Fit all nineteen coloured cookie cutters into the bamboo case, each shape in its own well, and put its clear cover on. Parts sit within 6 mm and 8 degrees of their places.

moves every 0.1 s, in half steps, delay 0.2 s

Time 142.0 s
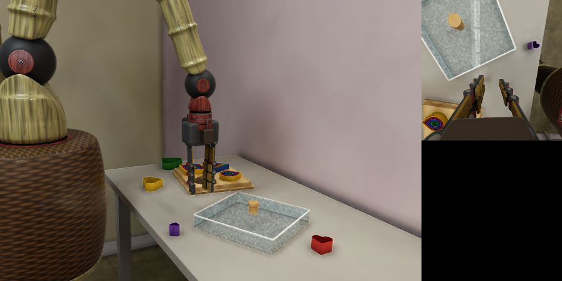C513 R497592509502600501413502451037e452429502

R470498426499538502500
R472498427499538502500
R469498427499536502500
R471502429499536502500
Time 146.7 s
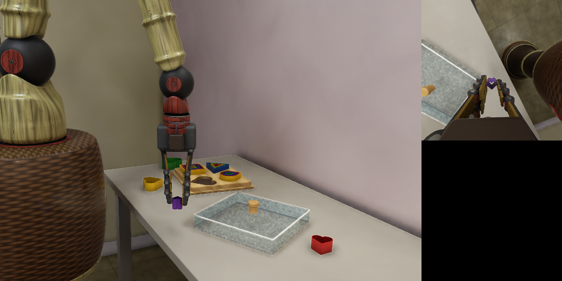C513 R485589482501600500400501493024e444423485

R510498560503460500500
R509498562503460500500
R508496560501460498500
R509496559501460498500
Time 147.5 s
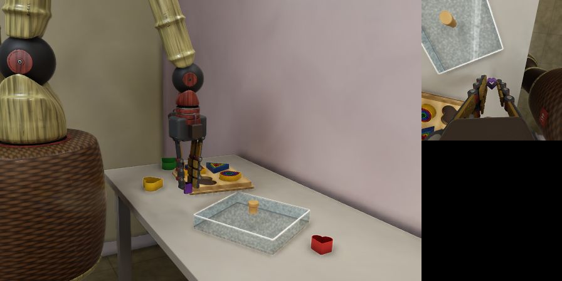C513 R490588508500600500421500438024e446424499

R509498559501460498500
R509496559501460498500
R509496559502460501500
R510498560502460501500
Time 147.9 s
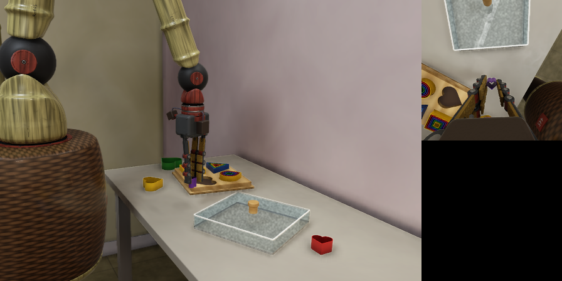C513 R492588521501600500442500418024e447426506

R510498560503462500500
R509498559501462498500
R510496557501460498500
R512496558502460501500
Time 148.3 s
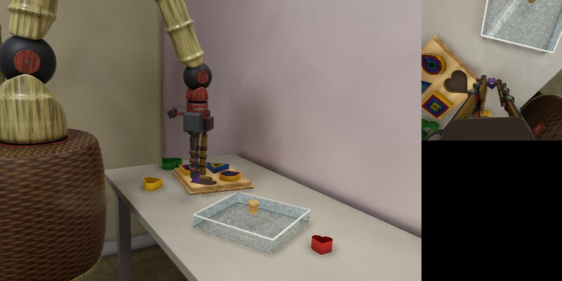C513 R495589534500600500468500405024e448427513

R510498560502460501500
R512496558501462498500
R510496557501462498500
R510498557502462501500
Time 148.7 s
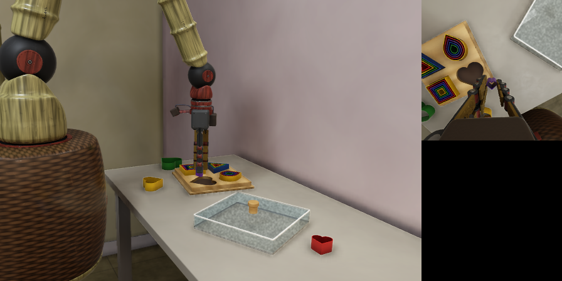C513 R497588547500600500497500400024e449430520

R509504552502464501500
R508508543501470498500
R506508532501478498500
R503506520503486500500
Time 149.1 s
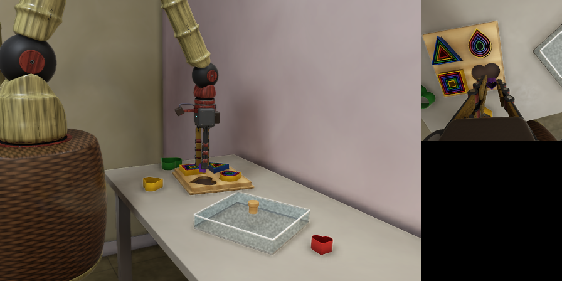C513 R500589559500600500524500403024e450433527

R501504508502492501500
R500504500
hold
hold
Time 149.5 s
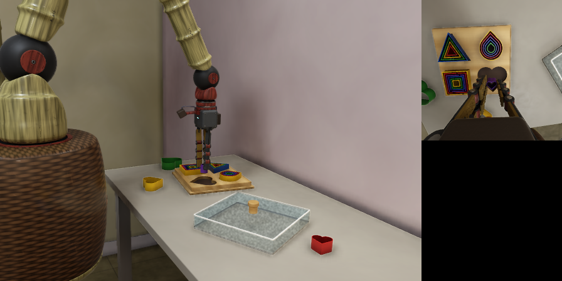C513 R501591564500600500533500406024e451435530

hold
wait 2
R500496493
hold
hold
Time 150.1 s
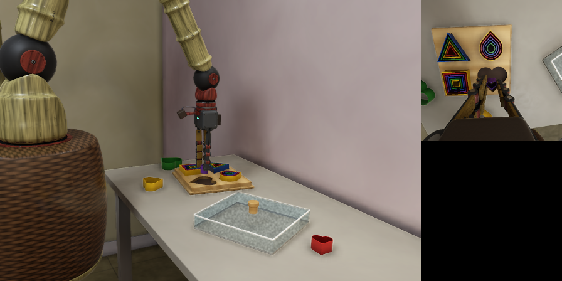C513 R501592564500600500533501406024e451435530

hold
hold
R498504499
R497512498500498500500
R497522498
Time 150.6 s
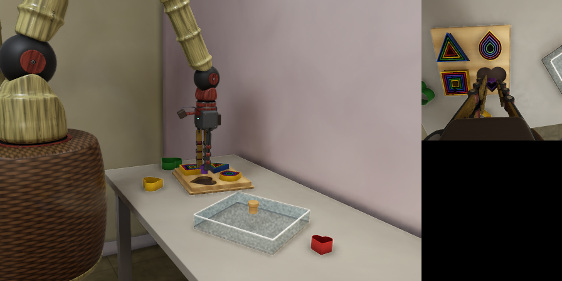C513 R501592563500600500533501406024e451435530

R498526499
R497528498
R498522496
R498516496
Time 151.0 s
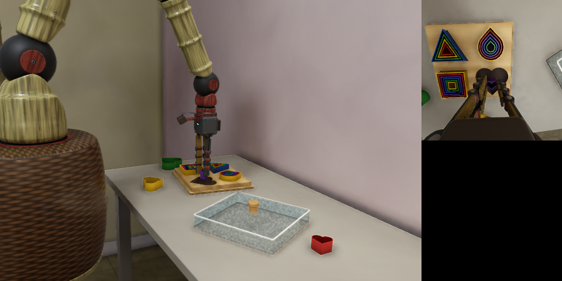C513 R500597563500600500534500406024e454438531

R500510497500500500510
R500502497500500500508
R500498497
hold
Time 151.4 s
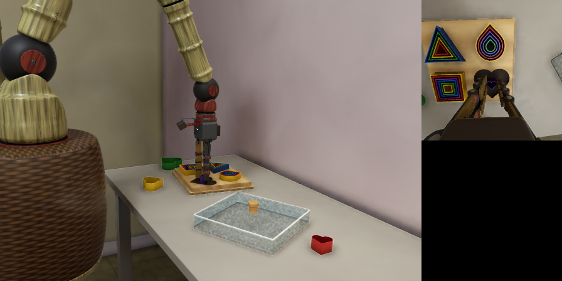C513 R500601563500600500534500406024e455441533

hold
hold
R498496499
R498488499
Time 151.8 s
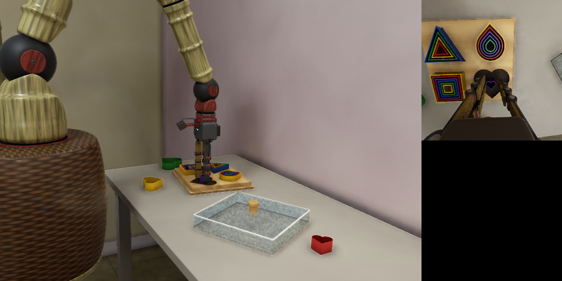C513 R500601563500600500534500406033e455441533

R500476497500500500528
R503462492
R507452483500498500500
R522448464500492500500
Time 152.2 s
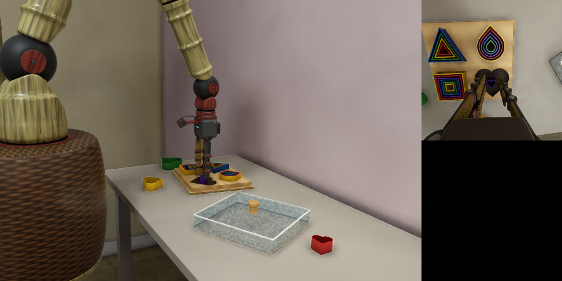C513 R500598563500600500534500406033e454440532

R536450445500486500500
R550462425500480500500
R558474411500478500500
R562486406500476500500
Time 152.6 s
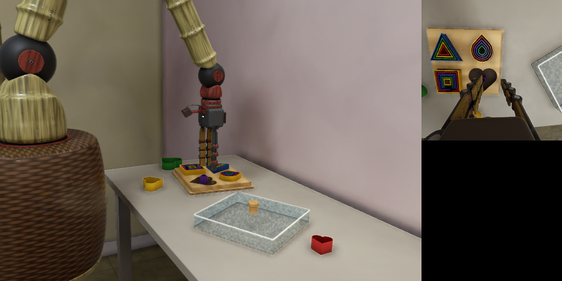C513 R506588555500600500541500409051e452434526

R562492406500476500500
R560498405498476499500
R562498406498476499500
R562498406498476499500
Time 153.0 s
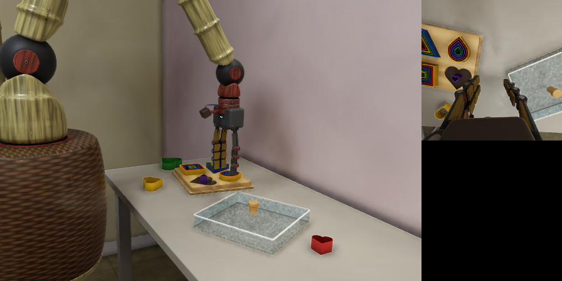C513 R519586535499600501556501417061e458433514

R562496406498476499500
R560498405498478499500
R562498406498478499500
R562498409500476497500
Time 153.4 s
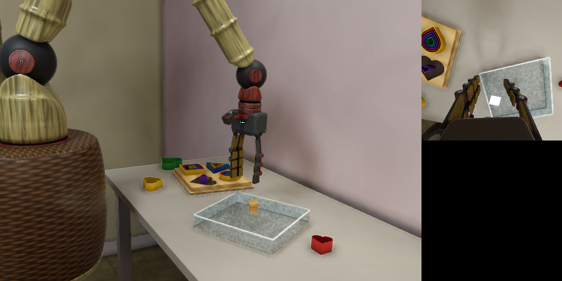C513 R532586515499600501570501428061e464436504

R561498408498476499500
R561496408498476499500
R561498408498476499500
R559502410498476496500
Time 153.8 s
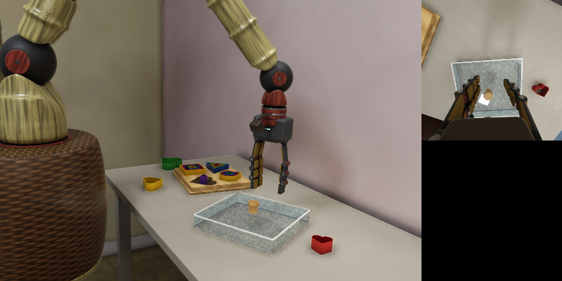C513 R545586495499600501581501441061e471440493

R559510410498478496500
R558520411498478499500
R557528416498478499500
R549532427498480499500
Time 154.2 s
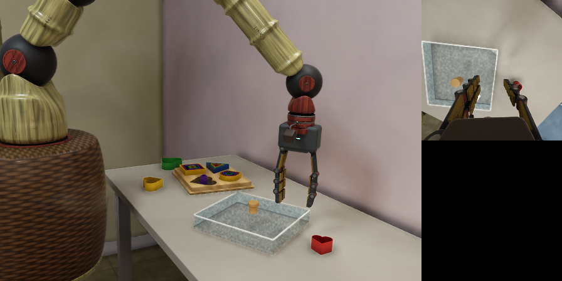C513 R558588475500600501590501456061e478447483

R540528440500484497500
R524520461500490497500
R513512480
R503504492497498498500
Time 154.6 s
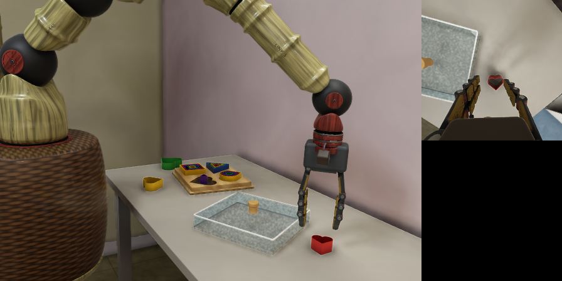C513 R569595460499600501595501469061e486459474

R498502499
hold
hold
hold
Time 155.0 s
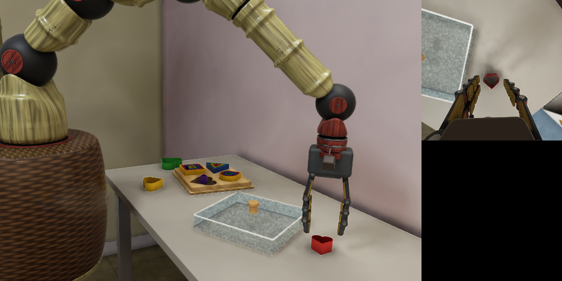C513 R570596458500600500596500471061e487462473

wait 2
R495494504
R494494505
Re514502498
hold
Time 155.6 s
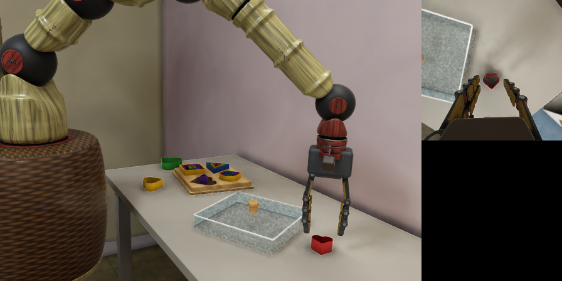C513 R570596458500600500596500470061e487462473

hold
hold
R497504500
R497512500
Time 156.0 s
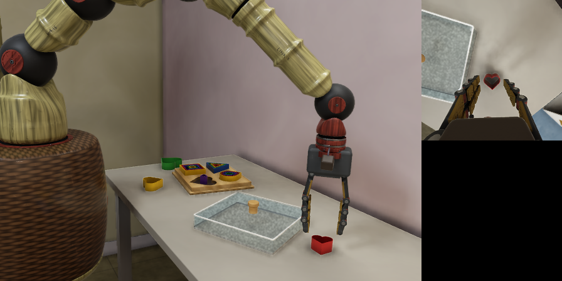C513 R570596458500600500596500470061e488461473

R497522500
R497526500
R496522502
R497512500
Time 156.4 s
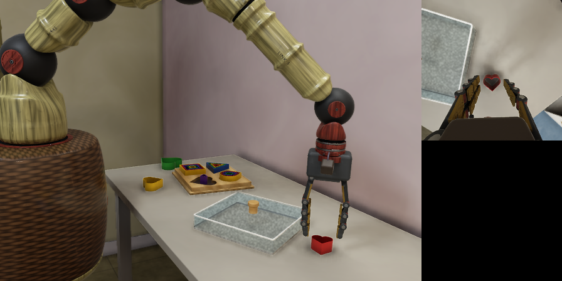C513 R570599458500600500596500470061e489463473

R497502500
R497498500
R497496500500500500485
hold
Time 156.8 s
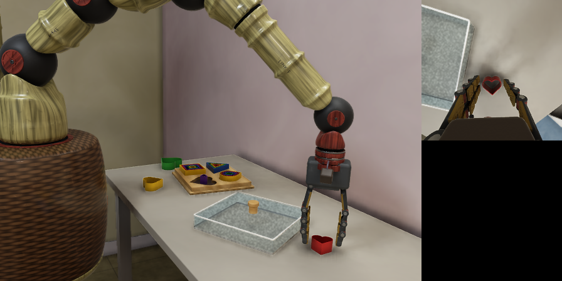C513 R570603458500600500596500470061e490466473

hold
hold
hold
hold
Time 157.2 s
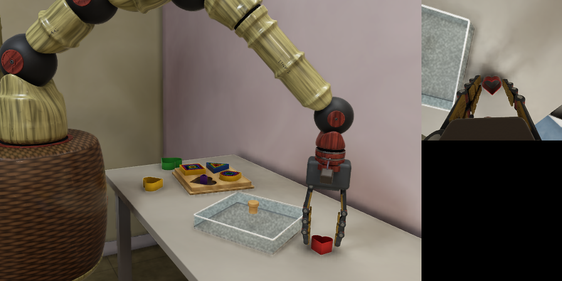C513 R570603458500600500596500470051e490466473

R497496500501500498497
hold
R497494500500500500500
R497486500
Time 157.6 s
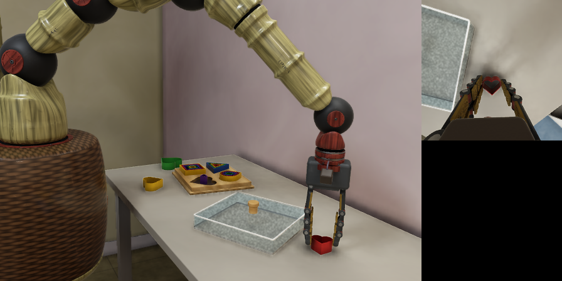C513 R570603458500600500596500470046e490466473

R499472502
R498456503
R492442507
R482434521500506500500
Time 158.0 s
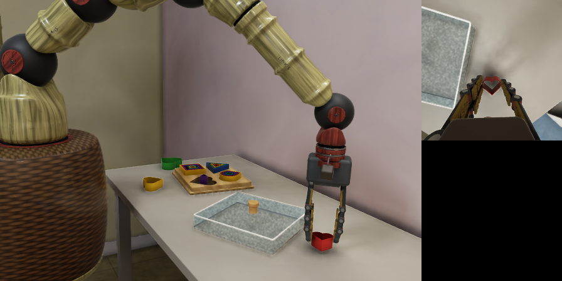C513 R570600458500600500596500470046e489465473

R470432540500510500500
R455440564500516500500
R445450581500520500500
R437468588500522503500
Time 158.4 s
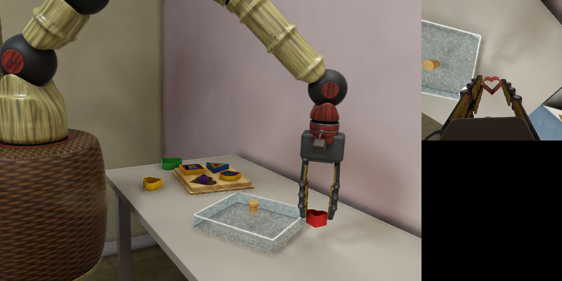C513 R566587464501600500594499466046e484454476

R438482591502522501500
R437494592502522501500
R437498592502524501500
R436496590502524501500
